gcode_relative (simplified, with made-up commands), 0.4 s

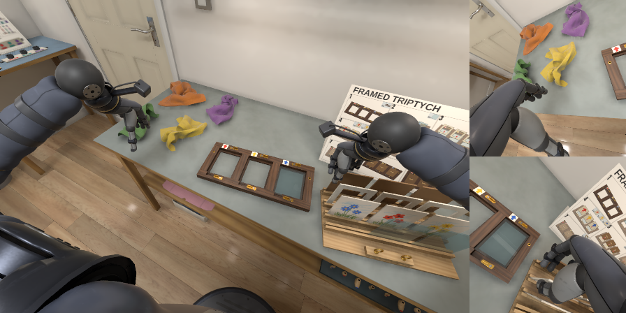R 520 -126 172, -22 0 -98, 98 4 -22, 21, tips 15 29 124, 24 64 125, 7 65 125, -10 41 66, -22 39 59. L 423 437 225, -14 -6 -99, -90 -40 16, 96, tips 15 12 123, 21 -106 124, 4 -106 125, -13 -107 122, -28 -104 102. Base. Camera 124 28 614, 62 23 -75, 35 -94 0

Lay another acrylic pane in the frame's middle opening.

T1 G91 G1 X-36.9 Y-105.6 Z0.8 A0.4 B-9.0 C2.4 S20.1
